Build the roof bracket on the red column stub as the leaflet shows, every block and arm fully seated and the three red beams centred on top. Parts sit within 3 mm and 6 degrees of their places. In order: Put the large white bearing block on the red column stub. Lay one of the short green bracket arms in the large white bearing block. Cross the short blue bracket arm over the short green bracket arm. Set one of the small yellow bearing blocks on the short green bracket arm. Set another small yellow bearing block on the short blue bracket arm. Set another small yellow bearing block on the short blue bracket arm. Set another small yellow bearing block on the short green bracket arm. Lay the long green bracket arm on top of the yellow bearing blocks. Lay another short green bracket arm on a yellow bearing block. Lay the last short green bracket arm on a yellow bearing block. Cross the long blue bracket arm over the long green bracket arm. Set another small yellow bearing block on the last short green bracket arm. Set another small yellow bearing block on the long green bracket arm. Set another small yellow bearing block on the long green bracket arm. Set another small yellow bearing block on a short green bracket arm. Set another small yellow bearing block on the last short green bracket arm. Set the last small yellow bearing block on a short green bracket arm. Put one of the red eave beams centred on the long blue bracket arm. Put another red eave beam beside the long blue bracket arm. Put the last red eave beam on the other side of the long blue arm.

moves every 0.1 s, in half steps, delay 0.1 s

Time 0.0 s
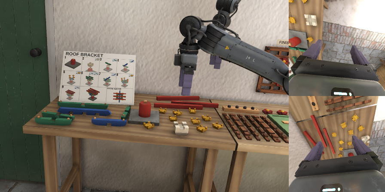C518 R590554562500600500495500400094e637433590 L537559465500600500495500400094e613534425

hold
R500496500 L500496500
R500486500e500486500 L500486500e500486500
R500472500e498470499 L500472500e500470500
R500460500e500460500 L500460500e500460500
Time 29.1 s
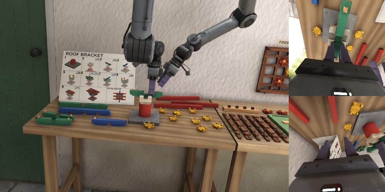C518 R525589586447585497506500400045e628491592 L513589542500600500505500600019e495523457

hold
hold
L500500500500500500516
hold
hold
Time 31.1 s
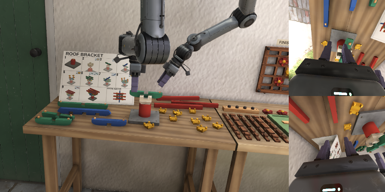C518 R526589586447585497506500400045e628491592 L489584531500600500503500600035e505521447

L417554461
L422560463500498500500
L427556467499496502500e448496485
L436552471
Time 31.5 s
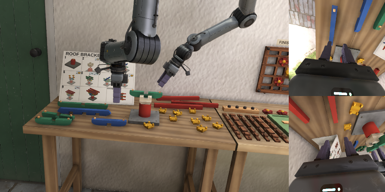C518 R525589586447585497506500400045e628491592 L471596522500600500501500600035e495521443

L449546476500498500500
L459534483
L478524491
L493518495
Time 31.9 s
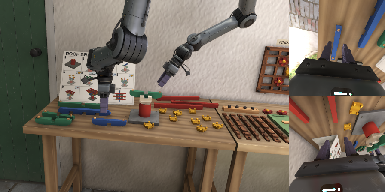C518 R525589586447585497506500400045e628491592 L458606517500600500499500600035e486520442

L501510498
hold
L500500500
hold
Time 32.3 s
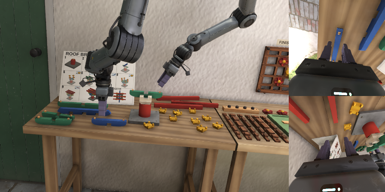C518 R525589586447585497506500400045e628491592 L458608516500600500499500600035e485519442

hold
L501512503
L501524503
L501534503
L499538502500500500465
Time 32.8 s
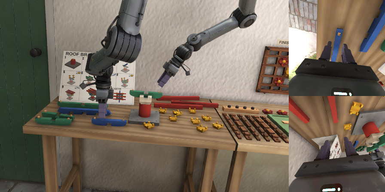C518 R525589586447585497506500400045e628491592 L458612517500600500499500600035e483519442

L500532500
L500520500
hold
hold
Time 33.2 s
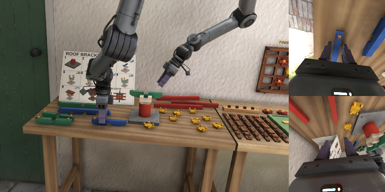C518 R525589586447585497506500400045e628491592 L458618517500600500499500600033e480519445

L500500500
hold
hold
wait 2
L500488500
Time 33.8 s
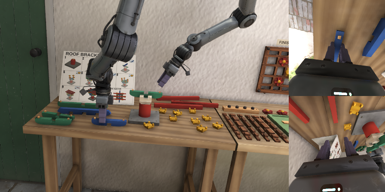C518 R525589586447585497506500400045e628491592 L458618517500600500499500600019e480519445

L500470500500498500500
L500450500500484500500
L501436503500472500500e557506494
L502430501500466500500
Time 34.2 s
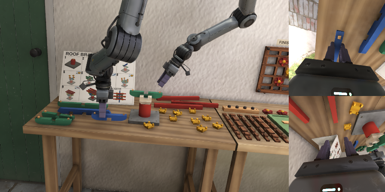C518 R525589586447585497506500400045e628491592 L458610517500600500491500600019e483519443

L502430501500462500500
L502430501500462500500
L507428503498464499500
L515430506498464499500
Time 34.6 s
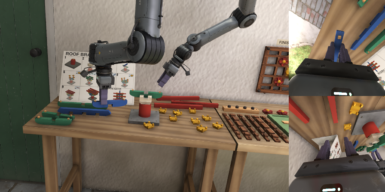C518 R525589586447585497506500400045e628491592 L458594517500600501463499593019e500521445

L525436508500462500500
L536442513500462500500
L545450517498464499500
L553460522498464499500
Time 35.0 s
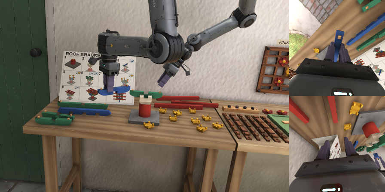C518 R525589586447585497506500400045e628491592 L465580519500600500438500579019e516520451

L560470523500464500500
L562480524500464500500
L565488525500464500500
L567490526500464500500
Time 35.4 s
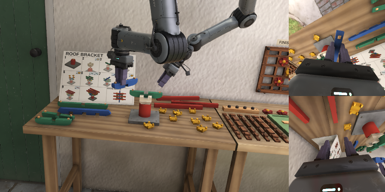C518 R525589586447585497506500400045e628491592 L478574525500600500419500558019e517519447

L567494526501464498500
L567496526501462498500
L567500526501462498500
L565506525502464501500
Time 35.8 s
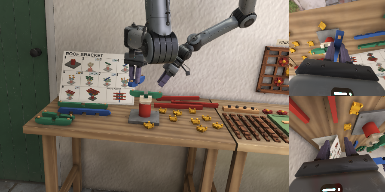C518 R525589586447585497506500400045e628491592 L493572530500600500406500533019e511520443

L563514525500464500500
L547526518501470498500
L528534512501478498500
L511530505501488498500
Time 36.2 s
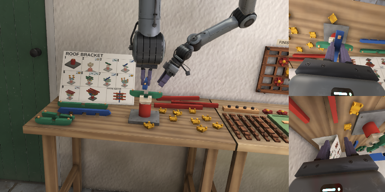C518 R526589586447585497506500400045e628491592 L505577534500600500400500509019e502521445

L504520502
L501510498
L498502499
hold
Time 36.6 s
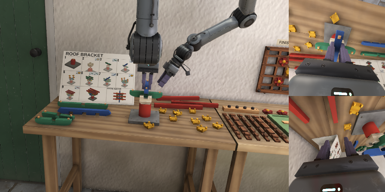C518 R525589586447585497506500400045e628491592 L506581535500600500400500505019e500521445

hold
L500500500
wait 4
L500500500500498500500
L500502500
L499506497
L499508497
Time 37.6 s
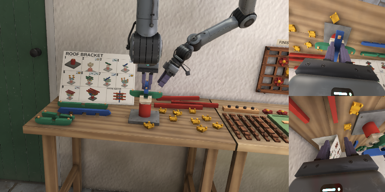C518 R525589586447585497506500400045e628491592 L506581535500600500400500505019e500521445

L500510500
L502510501
L500510500
L500510500
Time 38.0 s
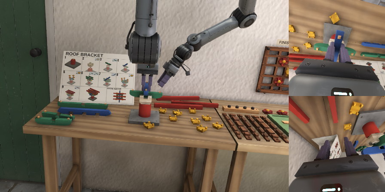C518 R525589586447585497506500400045e628491592 L506583535500600500400500505019e499521445

L500510500
L500510500
L500510500
L500510500
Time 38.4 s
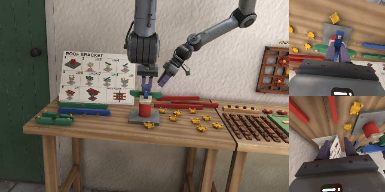C518 R525589586447585497506500400045e628491592 L506585535500600500400500505019e498521446

L500510500
L500510500
L500510500
L500510500
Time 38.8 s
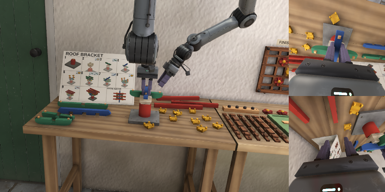C518 R525589586447585497506500400045e628491592 L506588535500600500400500505019e497521446

L500508500
hold
hold
hold
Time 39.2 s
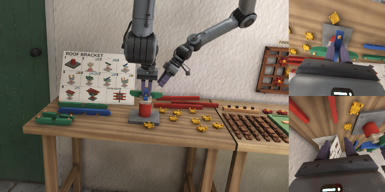C518 R525589586447585497506500400045e628491592 L506589534500600500400500505019e496521446

L500500500500500500512
hold
hold
hold
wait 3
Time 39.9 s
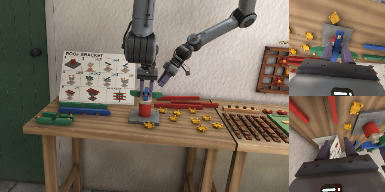C518 R525589586447585497506500400045e628491592 L506589535500600500400500505031e496521446

hold
R494508493 L500488500
R487520484 L500476500500498500500
R479538467e472524490 L500466494502492501500
R472554458 L503462488504486502515
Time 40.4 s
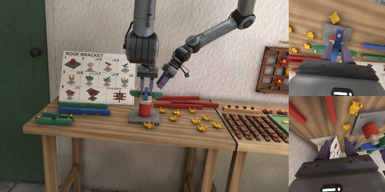C518 R523592584447585497506500400045e626493591 L506586534500600500400500503031e498521446

R468558452 L506466474504482500500
R470556453500502500500 L511478463506480500500
R475548461 L514492452508476501500
R479538472 L514502445508472501500
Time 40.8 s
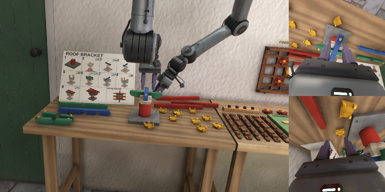C518 R517605574447585497506500400045e617501586 L508579528499600505401500488045e496519438

R485524485 L518512441508470501500
R492516494 L519518439510470502500
L516520442507472503500
L514522445506474502500
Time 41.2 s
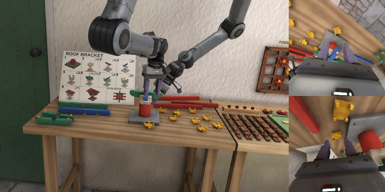C518 R514610571447585497505500400045e612505582 L512582514496599511406500466046e474512430

R501500503 L517522449506474500500
L515520448506474502500
L515520448506476502500e443488574
L514518452506480502500e467496569
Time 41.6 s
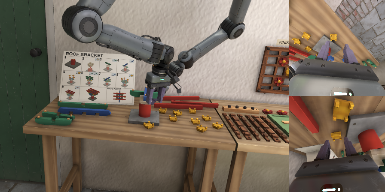C518 R513610571447585497505500400045e611506582 L514587503491598515415500448046e453506441

L512516455503484503500e485502561
L509512469501488503500
L505506483502492501500
L502502490500496500500
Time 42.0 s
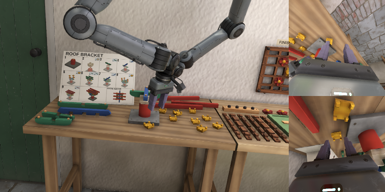C518 R514610571447585497505500400045e611505582 L516590496487598516422500438046e448506454

hold
L501500498
hold
hold
R496508500
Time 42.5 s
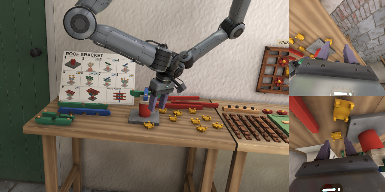C518 R514610571447585497505500400045e611505582 L516590495487598516422500437046e448506455

R489516500
R484524497
R480530496
R481532499
